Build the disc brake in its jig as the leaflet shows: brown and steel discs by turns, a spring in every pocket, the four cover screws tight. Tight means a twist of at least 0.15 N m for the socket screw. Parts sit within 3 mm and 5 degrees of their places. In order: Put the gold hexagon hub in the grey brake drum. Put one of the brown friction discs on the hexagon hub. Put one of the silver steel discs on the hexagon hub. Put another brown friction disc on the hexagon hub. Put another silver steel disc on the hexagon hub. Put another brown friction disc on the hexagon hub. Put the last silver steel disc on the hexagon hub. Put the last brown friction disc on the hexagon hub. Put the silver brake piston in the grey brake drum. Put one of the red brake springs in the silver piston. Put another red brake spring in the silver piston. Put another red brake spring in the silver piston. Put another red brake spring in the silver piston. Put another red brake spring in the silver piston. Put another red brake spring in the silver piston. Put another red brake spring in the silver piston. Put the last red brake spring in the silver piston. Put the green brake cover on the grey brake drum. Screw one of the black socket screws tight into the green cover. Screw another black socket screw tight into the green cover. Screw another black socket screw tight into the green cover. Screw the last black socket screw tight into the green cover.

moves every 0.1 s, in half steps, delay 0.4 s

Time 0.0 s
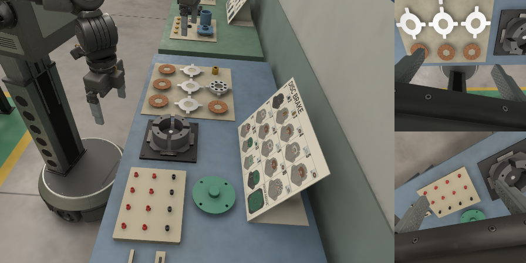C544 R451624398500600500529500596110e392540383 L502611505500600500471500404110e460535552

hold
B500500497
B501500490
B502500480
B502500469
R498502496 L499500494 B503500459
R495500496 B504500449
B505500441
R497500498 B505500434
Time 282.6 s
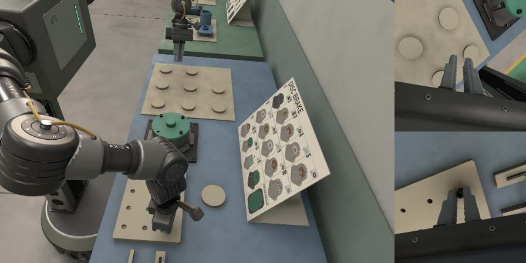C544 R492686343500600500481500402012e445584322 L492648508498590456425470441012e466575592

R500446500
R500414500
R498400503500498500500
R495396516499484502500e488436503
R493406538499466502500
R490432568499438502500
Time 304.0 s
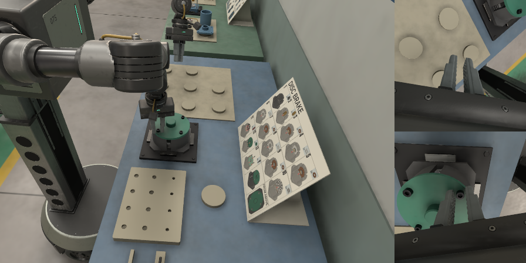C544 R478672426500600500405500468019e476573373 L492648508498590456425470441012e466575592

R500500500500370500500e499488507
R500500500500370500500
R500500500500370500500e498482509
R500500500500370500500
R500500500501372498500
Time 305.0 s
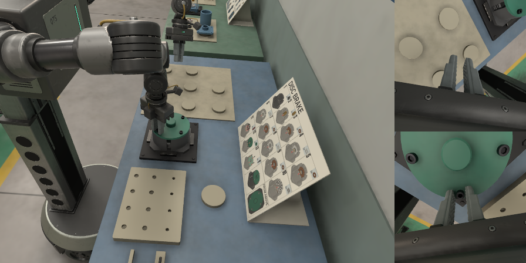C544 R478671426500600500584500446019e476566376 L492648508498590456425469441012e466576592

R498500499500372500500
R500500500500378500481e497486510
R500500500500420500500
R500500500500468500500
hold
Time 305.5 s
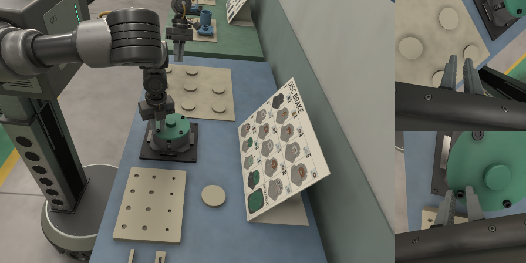C544 R478671426500600500586500551019e475562379 L492648508498590456425470441012e466575592

hold
hold
R498500499500550500500
R498500499500598500500
R498500499500626500500e503514490
R498500499502628501500
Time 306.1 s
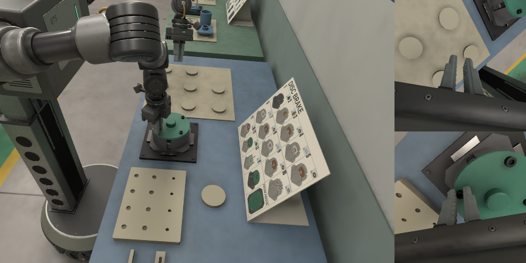C544 R478671426500600500544500590012e475560380 L492648508498590456425469441012e466576592

R498500499502628501500e501510493
R498500499500630500500
R498500499500630500500
R498500499500630500500
R498500499500628500500
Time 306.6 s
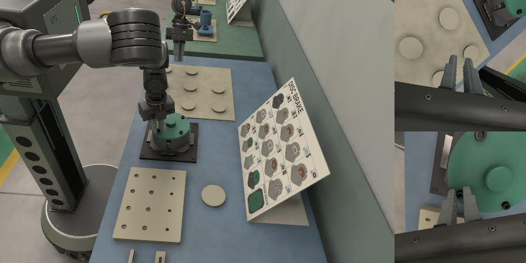C544 R478671426500600500594500535012e476563378 L492648508498590456425469441012e466575592

R498500499500630500500e502512494
R498500499500628500500
R498500499500628500500
R498500499502628501500e499510494
R498500499502630501500
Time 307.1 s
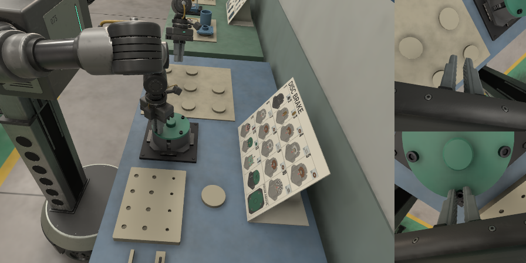C544 R478672426500600500572500431012e476567376 L492648508498590456425469441012e466576592

R498500499500630500500
R498500499500628500500
R498500499500628500500
R498500499500628500500e501512496
R498500499500630500500
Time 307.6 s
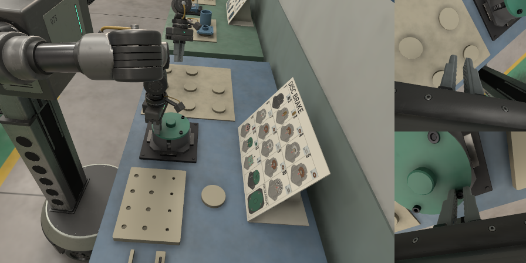C544 R478672426500600500469500405012e476569374 L492648508498590456425469441012e466576592

R498500499500630500500
R498500499500630500500e501512496
R498500499500628500500
R498500499500630500500
R498500499500620500510e501512493
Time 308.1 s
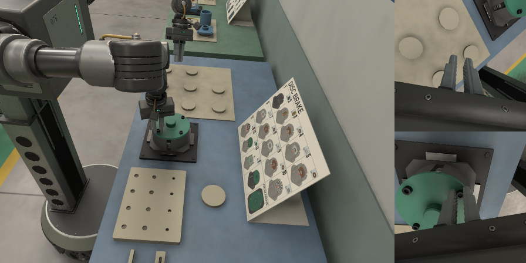C544 R478672426500600500401500485012e476573373 L492648508498590456425469441012e466576592

R498500499500578500507
R498500499500532500500
hold
hold
hold
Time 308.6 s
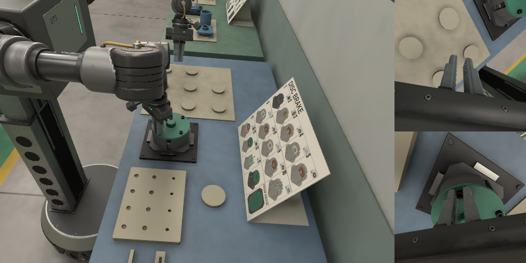C544 R478672426500600500442500582012e477577371 L492648508498590456425469441012e466575592

hold
R500500500500452500500
R500500500500404500500
R500500500500378500500e499484507
R500498500500376500500
R500498500500374500500
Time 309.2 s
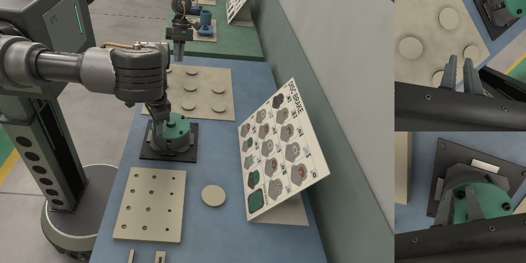C544 R478672426500600500453500588019e477577371 L492648508498590456425469441012e466575592

R500498500500374500500
R500500500500374500500e499484507
R498500499500374500500
R498500499500374500500
R500500500500376500500e499488504
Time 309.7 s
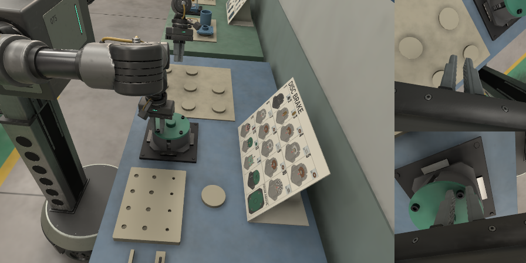C544 R478672426500600500400500504019e477574372 L492648508498590456425469441012e466575592

R500500500500374500500
R500500500500374500500e499482512
R500500500500374500500
R500498500500374500500
R500500500500374500500
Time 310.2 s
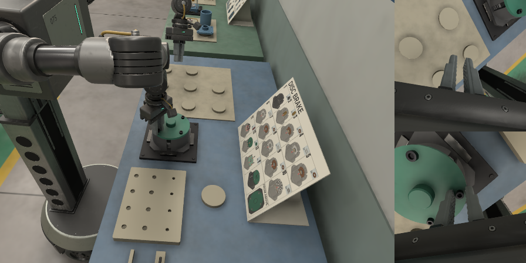C544 R478672426500600500450500414019e476571373 L492648508498590456425470441012e466575592

R500500500500376500500e499486507
R500500500500376500500
R500500500500374500500
R500500500500374500500e498486506
R500498500500376500500
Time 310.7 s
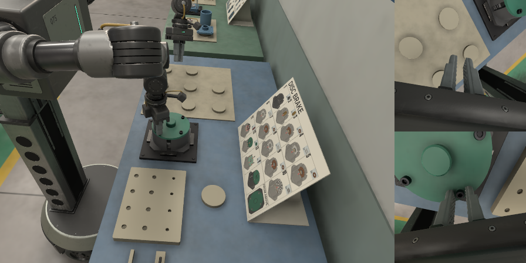C544 R478672426500600500553500415019e476568375 L492648508498590456425469441012e466576592

R498500499500376500500e497482510
R500500500502374501500
R498500499500374500500
R500498500500384500481
R500500500500424500500e498488509
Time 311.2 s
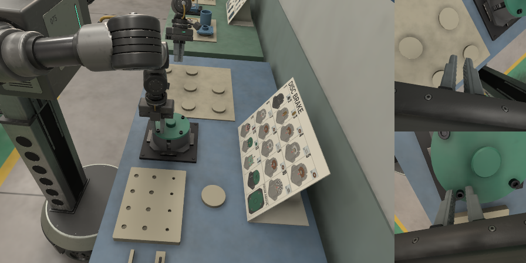C544 R478672426500600500600500507019e476564378 L492648508498590456425469441012e466575592

R500500500500468500500
R500500500500494500500
hold
hold
hold
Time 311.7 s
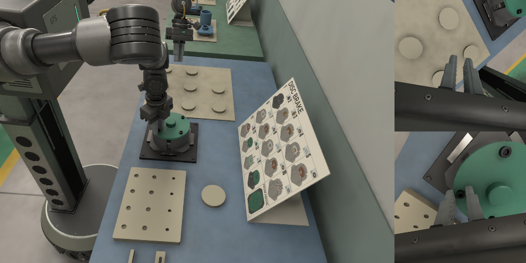C544 R478672426500600500558500581013e475561380 L492648508498590456425470441012e466575592

hold
R498500499500548500500
R498500499500596500500
R498498499500622500500
R498498499500624500500e502512491
R498498499500624500500
R500498500500626500500
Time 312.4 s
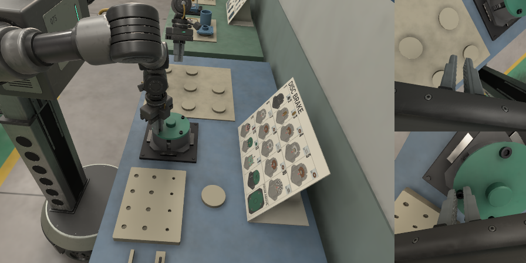C544 R478672426500600500566500575012e475561380 L492648508498590456425469441012e466575592

R500498500500626500500e502510491
R500498500500624500500
R500498500500624500500
R500498500500626500500e500510490
R500498500500624500500
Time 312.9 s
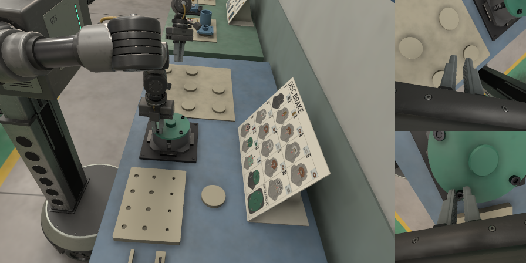C544 R478672426500600500598500478012e476565377 L492648508498590456425469441012e466575592

R500498500500624500500
R500498500500624500500e501510493
R500498500500626500500
R500498500500626500500
R498498499500624500500e501510493
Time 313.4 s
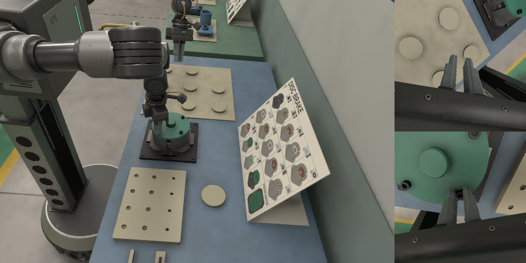C544 R478672426500600500527500404012e476568375 L492648508498590456425469441012e466576592

R498498499500626500500
R498498499500626500500
R498498499500624500500e500512497
R498498499500624500500
R498498499500624500500
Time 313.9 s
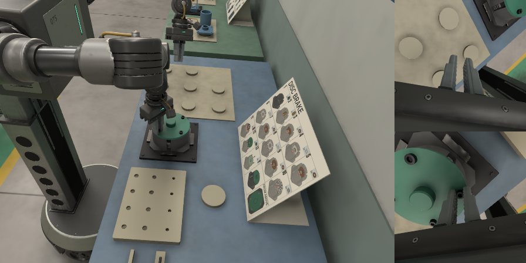C544 R478672426500600500428500431012e476572373 L492648508498590456425469441012e466575592

R498498499500626500500e501510493
R498498499500626500500
R498498499500618500510
R500498500500578500507
R502498501500534500500
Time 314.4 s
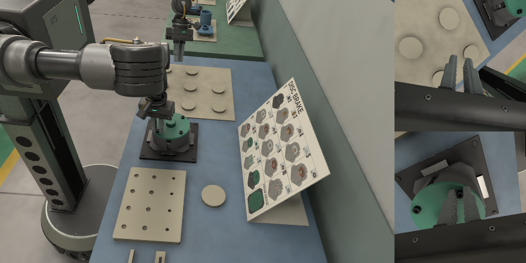C544 R478672426500600500405500531012e477575372 L492648508498590456425469441012e466576592

R500500500
hold
R498500499500500500500
hold
hold
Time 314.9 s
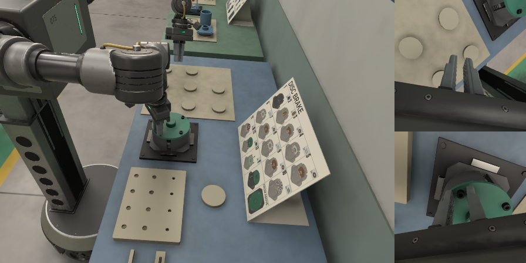C544 R478672426500600500454500589019e477578371 L492648508498590456425470441012e466575592

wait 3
R500476500
R500454497e493462489
R498456476504504501500e482462461
R498474448508508503495
R498492415511510506500
R498498395512512507500
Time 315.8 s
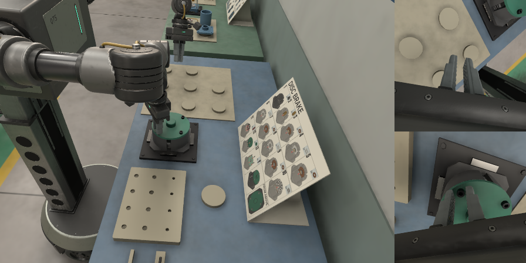C544 R478669426500600500454500589019e477577371 L492648508498590456425469441012e466575592

R498500385514514505500
R497500384514516505500e416510377
R496498388514516505500
R497498389514516505500
R500500386514514505500
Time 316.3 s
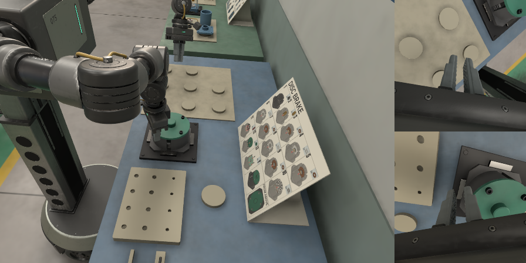C544 R478664408497600508462492592014e468573351 L492648507498590456425469441012e466575592

R500500386513514503500
R499500383513514503500
R498498385513516503500e416510448
R498498388515516504500e426506458
R500498389513514503500e436506465
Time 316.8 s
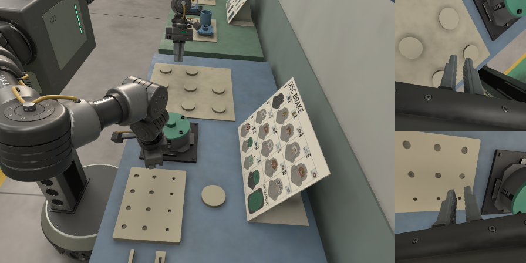C544 R477664380494598521475479594014e445577324 L492648508498590456425469441012e466575592

R500500386513514503500e448508475
R501500384514516501500e459508484
R501500387514516501500
R500500386514514501500
R500502386514514501500
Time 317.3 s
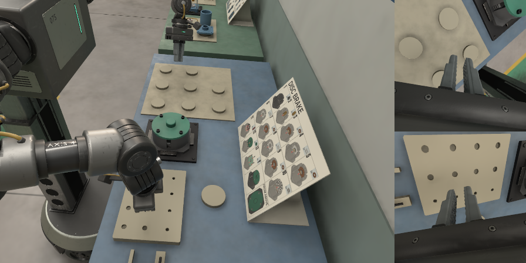C544 R477664351496594533487466593014e425579311 L492648508498590456425470441012e466575592

R500510392513514500500
R502542413510512500500
R503570437506508499500
R503580467502504501500
R501570488
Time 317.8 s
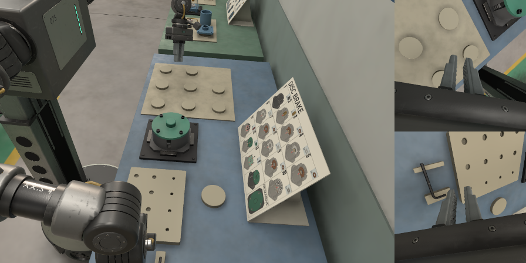C544 R477664322500588547500453588014e420581308 L492648508498590456425470441012e466575592

R500546500
R499522502
hold
hold
hold
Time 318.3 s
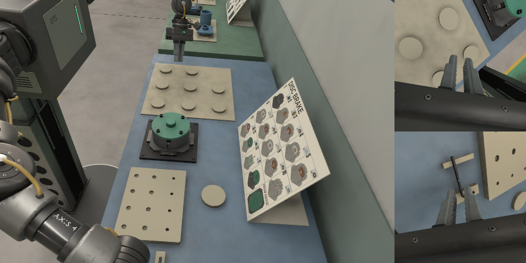C544 R477679311502586550504450586014e429590312 L492648507498590456425470441012e466575592

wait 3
R502498501
hold
R502500501
hold
hold
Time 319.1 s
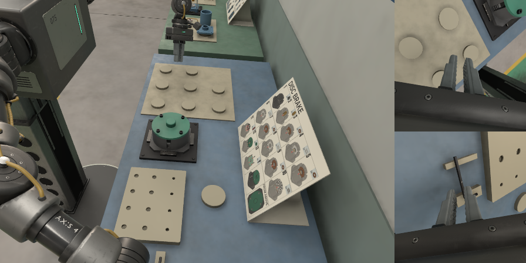C544 R477681311502587550504450587014e430592312 L492648507498590456425470441012e466575592

R500514510
R500530520
R500540526
R502540524
R501534521
R499524514e494506498
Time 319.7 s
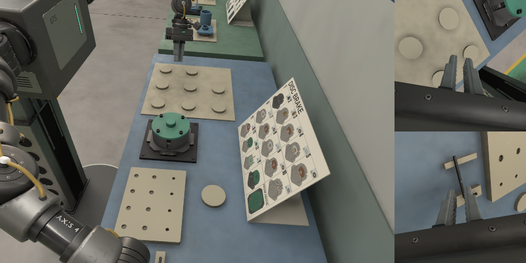C544 R478681312502587550504450587014e430592313 L492648508498590456425470441012e466575592

R499512507
R500504503
hold
R500500500500500500485
hold
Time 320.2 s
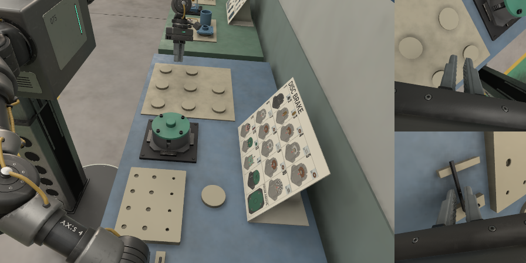C544 R478690317502587550504450587014e428597312 L492648507498590456425470441012e466575592

hold
hold
hold
hold
hold
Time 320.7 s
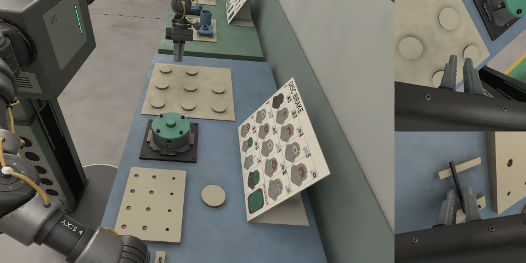C544 R478691317502587550504450587007e428597312 L492648507498590456425470441012e466576592

hold
R499474502
R499444502
R500412500
R500396503500498500500
R502392517494484501500
R506402535487464500500
R513434561475436496500e538438522
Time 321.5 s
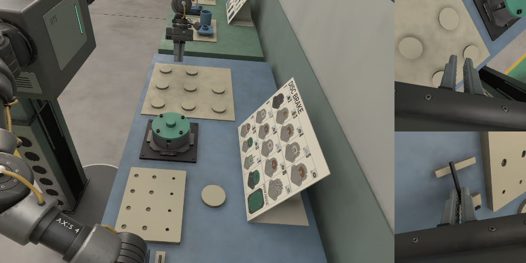C544 R478686317502587550504450587005e427594311 L492648507498590456425469441012e466576592

R520462582466412491500e554438534
R526484591463402486500
R527490592463400479500
R532490593468398473500
R533492594474400468500
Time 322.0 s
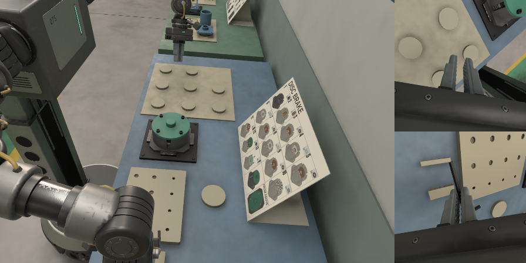C544 R479663323494591541483458589005e427580311 L492648507498590456425470441012e466575592

R537490597483400464500
R540490602489400461500e519480517
R540490605496400459500e511486511
R540488609505400458500
R536488611512400459500
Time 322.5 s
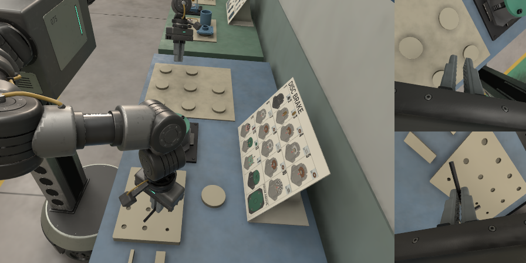C544 R486660346493600504413492549005e439570320 L492648508498590456425469441012e466576592

R533488611518400461500
R531488613524400466500e493532487
R530486614530400470500e504534495
R528484618537400475500e518532506
R523484617540400481500
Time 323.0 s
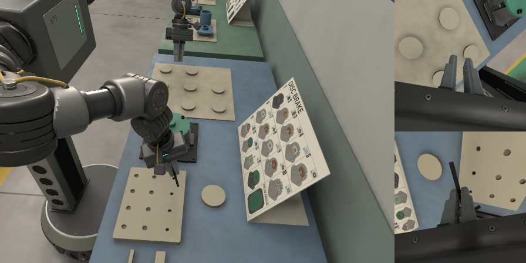C544 R496657373525596510410527466005e442568323 L492648508498590456425469441012e466576592

R519484613543400487500
R516482611544400496500
R512484608543400503500
R509486603541402509500
R507506586533416513500
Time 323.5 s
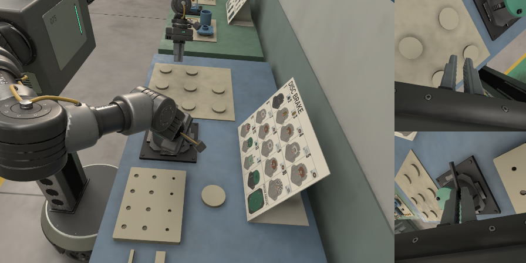C544 R503654402518581556474559423005e446576324 L492648508498590456425470441012e466576592

R505526565523436513500
R500546536514464508500
R499554512506486502500
R496540495
R496520495500500500500
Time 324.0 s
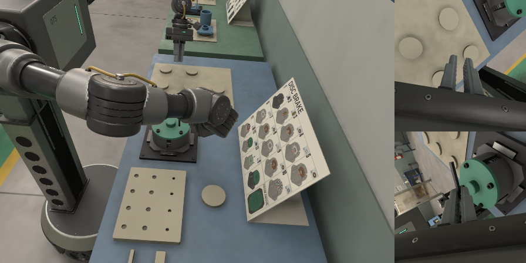C544 R506652428459556572527583451005e471582356 L493648508498590456425470441012e466575592

R500506497
hold
R500500503
hold
hold
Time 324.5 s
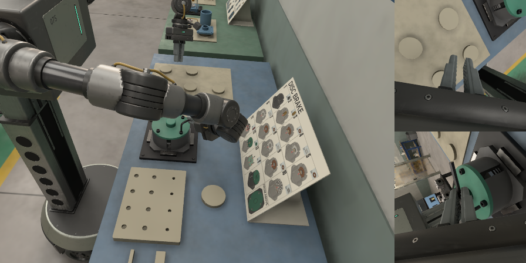C544 R506661432446550568532587462005e477590371 L492648507498590456425470441012e466575592

hold
hold
R498500499
hold
hold
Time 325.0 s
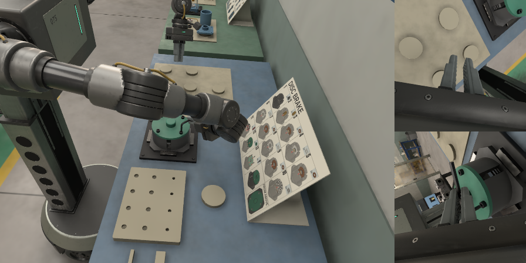C544 R506661433445550567532587461005e478591372 L492648508498590456425469441012e466576592

hold
hold
hold
R499502502
R498504503501502498500
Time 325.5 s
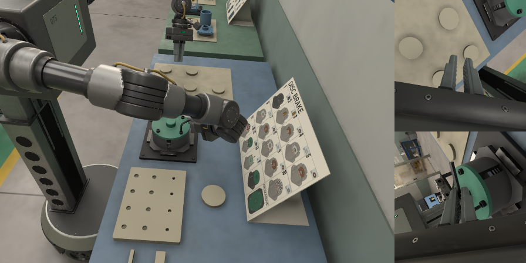C544 R506662432445550567532587461005e477591372 L492648508498590456425469441012e466576592

R499506502
hold
R501502498
R501502498
R503500500
hold
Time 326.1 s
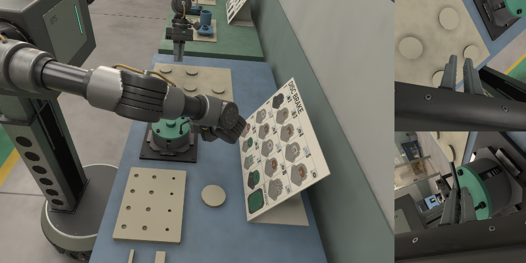C544 R505662433446550568532587461005e477591371 L492648508498590456425470441012e466576592

R499500502
hold
R499502502
R500504500
hold
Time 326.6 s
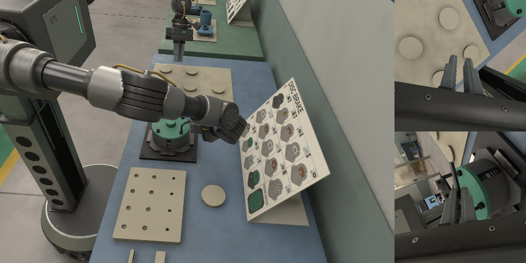C544 R506663433446550568532587461005e477592371 L492648508498590456425469441012e466576592

R500504500
hold
hold
hold
R501500498500506500500
